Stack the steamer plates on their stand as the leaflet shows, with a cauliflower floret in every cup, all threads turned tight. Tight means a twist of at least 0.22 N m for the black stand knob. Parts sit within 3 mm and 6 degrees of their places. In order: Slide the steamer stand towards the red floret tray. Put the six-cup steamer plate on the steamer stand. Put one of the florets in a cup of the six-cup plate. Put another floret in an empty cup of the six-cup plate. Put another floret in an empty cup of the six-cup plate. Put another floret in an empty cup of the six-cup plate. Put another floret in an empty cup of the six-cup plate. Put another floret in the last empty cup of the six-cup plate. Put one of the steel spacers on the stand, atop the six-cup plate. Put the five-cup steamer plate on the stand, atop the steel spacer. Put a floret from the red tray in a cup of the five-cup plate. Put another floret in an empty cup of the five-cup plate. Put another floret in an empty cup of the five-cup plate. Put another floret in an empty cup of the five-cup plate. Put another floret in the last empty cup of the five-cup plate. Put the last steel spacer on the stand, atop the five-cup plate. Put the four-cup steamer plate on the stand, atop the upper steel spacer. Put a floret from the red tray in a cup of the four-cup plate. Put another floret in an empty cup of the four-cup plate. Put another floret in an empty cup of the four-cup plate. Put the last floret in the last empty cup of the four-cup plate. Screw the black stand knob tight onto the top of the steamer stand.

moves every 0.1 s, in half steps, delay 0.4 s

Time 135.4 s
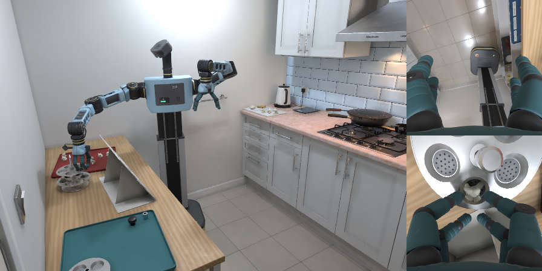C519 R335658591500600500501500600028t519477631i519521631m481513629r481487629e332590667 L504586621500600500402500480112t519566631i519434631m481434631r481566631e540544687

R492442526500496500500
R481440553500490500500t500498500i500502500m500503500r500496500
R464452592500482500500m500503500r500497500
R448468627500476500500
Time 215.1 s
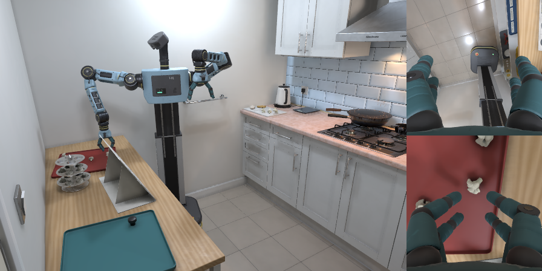C519 R332672692500600500596500529034t518475631i519525631m481525631r481475631e311549721 L497574634500600500402500481112t519566631i519434631m481434631r481566631e533532700

hold
Rt500503501i500497501m500497501
Rt500504501i500497501m500496501r500503501
Rt500501500i500499500m500499500r500501500
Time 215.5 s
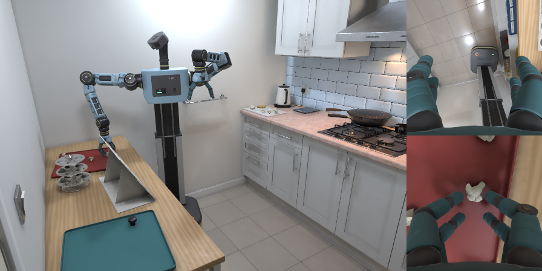C519 R332680691501600500596499528028t518478631i519522630m481521631r481478631e310556717 L497574634500600500402500481112t519566631i519434631m481434631r481566631e533532700

Rt500503498i500495498m500495498r500505498
Rt500506497i500490496m500492496r500508496
R502496501
R502476501t500506498i500490497m500494498r500506498
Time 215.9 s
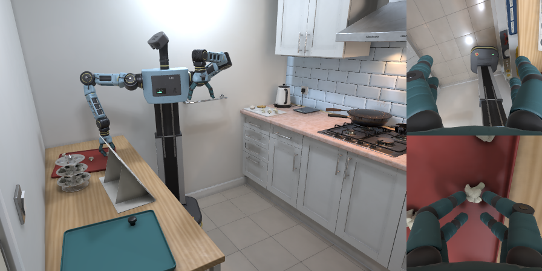C519 R332680692500600500596500528021t518482631i519519631m481516631r481483631e310556716 L497574634500600500402500481112t519566631i519434631m481434631r481566631e533532700

R502450497
R501422469500488500500
R502404436500472500500
R500398395500454500500
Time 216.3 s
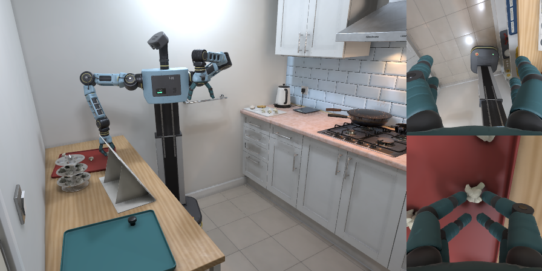C519 R332680692500600500596500528019t518483630i519518630m481510628r481489628e310556716 L497574634500600500402500481112t519566631i519434631m481434631r481566631e533532700

R501402364500442500500
R501408342498434499500
R504410332498430499500
R503412329498428499500
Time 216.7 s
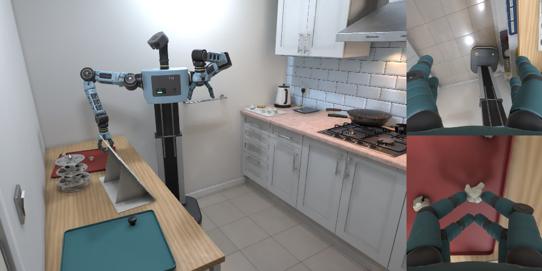C519 R332671688500600500595500532018t518483630i519518631m481507628r481492628e311550720 L497574634500600500402500481112t519566631i519434631m481434631r481566631e533532700

R503410329498428499500
R503412329498428499500
R505412330498428499500
R503418329500428500500
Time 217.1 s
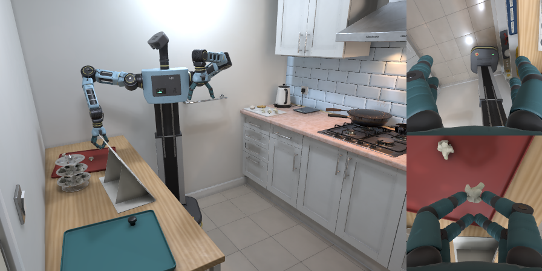C519 R331657666500600500580500561018t518483630i519518631m481507628r481492628e311550718 L497574634500600500402500481112t519566631i519434631m481434631r481566631e533532700

R502424326499428502500e552596374
R503438329499428502500
R504450335497430501500
R507470363497440501500
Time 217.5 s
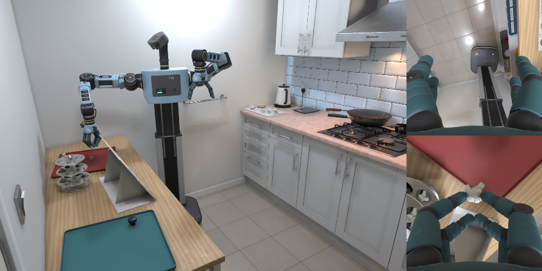C519 R331644639500600500551500586018t518483630i519518631m481507628r481492628e311561708 L497574634500600500402500481112t519566631i519434631m481434631r481566631e534532700

R506486396498454503500
R507496440498472503500
R503498471
hold
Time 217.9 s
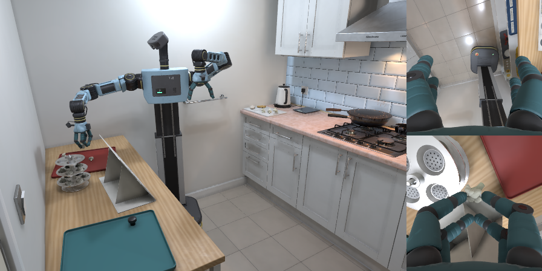C519 R331633612501600501515499599018t518483630i519518631m481507628r481492628e320575688 L497574634500600500402500481112t519566631i519434631m481434631r481566631e534532700

hold
hold
R502498501498500503500
R503498502
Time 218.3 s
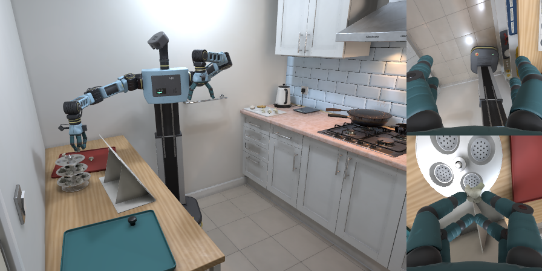C519 R331632599501600501495499600018t518483630i519518631m481507628r481492628e331577675 L497574634500600500402500481112t519566631i519434631m481434631r481566631e534532700

R502498504499500502500
hold
R502500504
R503520502
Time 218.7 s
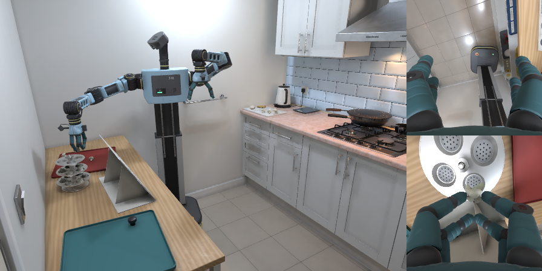C519 R331632598500600500494500600018t518483630i519518631m481507628r481492628e331577675 L497574634500600500402500481112t519566631i519434631m481434631r481566631e534532700

R504542501
R504558501
R503560499t500504499i500493497
R503546502t500501500i500497499
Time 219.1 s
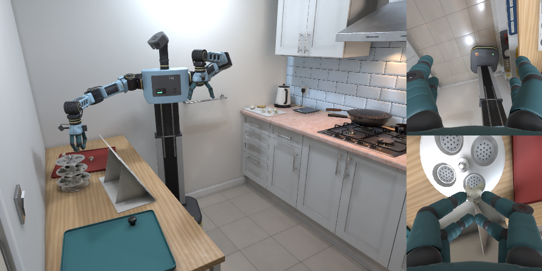C519 R331632598500600500494500600018t518483630i519518631m481507628r481492628e331577675 L497574634500600500402500481112t519566631i519434631m481434631r481566631e534532700

Rt500499500i500501500m500501500r500499500
Rt500497500i500503500m500503500r500497500
Rt500495500i500505500m500506501r500494501
Rt500494500i500506500m500512502r500489502
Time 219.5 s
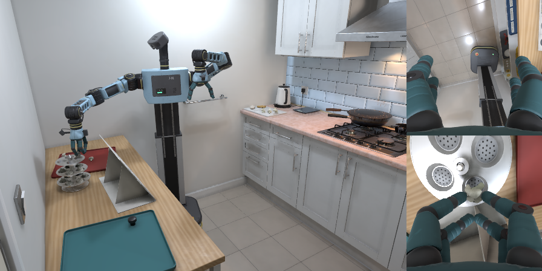C519 R331640598500600500494500600019t518483630i519518631m481507628r481492628e332580675 L497574634500600500402500481112t519566631i519434631m481434631r481566631e534532700

Rt500497500i500503500m500512502r500489502
Rm500510502r500491502
R501494503r500494501
R502476504m500504501r500496501
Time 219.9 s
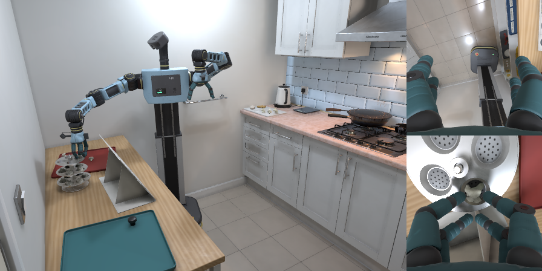C519 R332643598500600500494500600024t518480631i519520631m481510628r481489628e333581675 L497574634500600500402500481112t519566631i519434631m481434631r481566631e534532700

R500456507
R496442528500498500500
R488442557500494500500t500499500i500501500m500502500r500498500
R480456599500488500500
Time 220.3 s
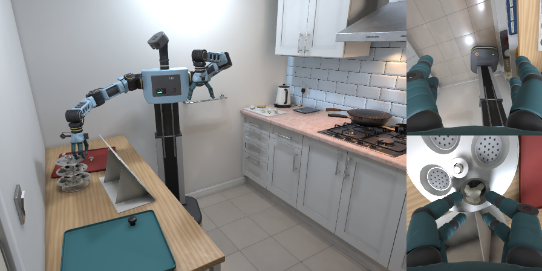C519 R332643598500600500494500600031t518476631i519524631m481521630r481479630e333581675 L497574634500600500402500481112t519566631i519434631m481434631r481566631e534532700

R470474639501484498500
R464496666501480498500
R462512676501478498500
R464532678504478498500
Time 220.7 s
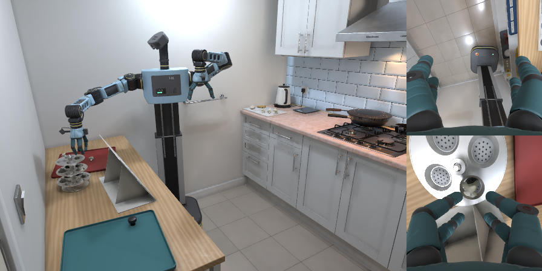C519 R331636600500600499493501600031t518476631i519524631m481523631r481477631e329578678 L497574634500600500402500481112t519566631i519434631m481434631r481566631e534532700

R467550673504478498500
R467570665504480498500
R469586659502482497500e497426577
R468598654502482497500
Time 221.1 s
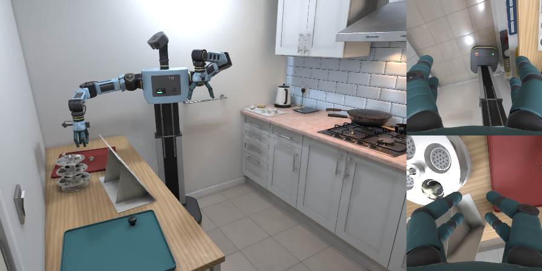C519 R325634622499600498484502599033t518475631i519525631m481525631r481475630e314569698 L496574634500600500402500481112t519566631i519434631m481434631r481566631e534532700

R469606648501484498500
R469608640501484498500
R473604631500484500500
R479586608500486500500
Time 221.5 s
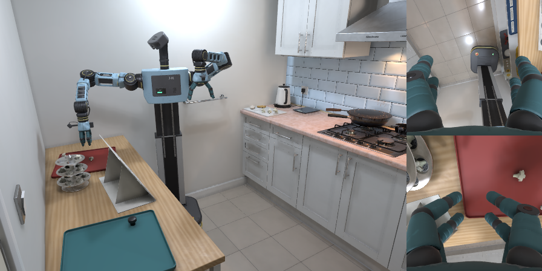C519 R320644647499600499473501596033t518475631i519525631m481525631r481475630e310553715 L497574634500600500402500481112t519566631i519434631m481434631r481566631e534532700

R484564583500490500500
R490536551
hold
R499504512
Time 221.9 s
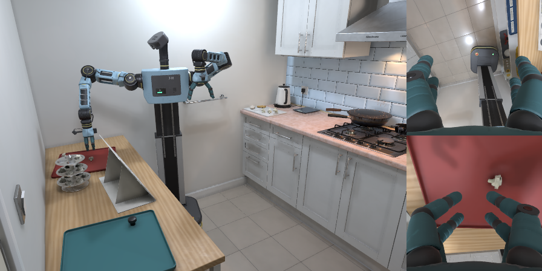C519 R315661669500600499464501593033t518475631i519525631m481525631r481475630e311548720 L497574634500600500402500481112t519566631i519434631m481434631r481566631e533532700

hold
hold
hold
R501522503502494501500
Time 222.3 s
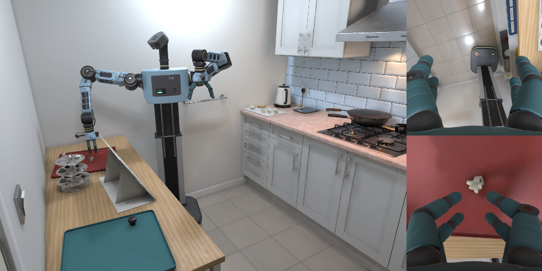C519 R313669679500600499460501592033t518475631i519525631m481525631r481475630e311549720 L497574634500600500402500481112t519566631i519434631m481434631r481566631e533532700

R501544503500490500500
R501564503
R502564501500494500500t500505500i500495500m500495500r500505500
R502548501t500502500i500499500m500499500r500501500
Rt500504499i500493499m500494499r500506499
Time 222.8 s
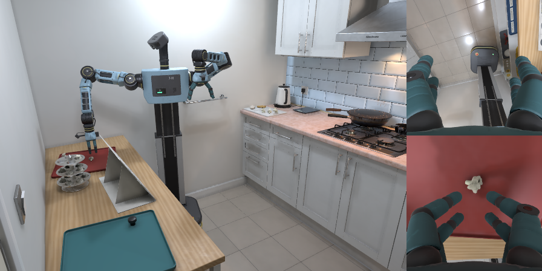C519 R313669679500600499460501592033t518475631i519525631m481525631r481475630e311549719 L497574634500600500402500481112t519566631i519434631m481434631r481566631e533532700

Rt500504500i500496500m500496500r500503500
Rr500503501
Rt500498501i500502501m500497501r500503501
Rm500497500
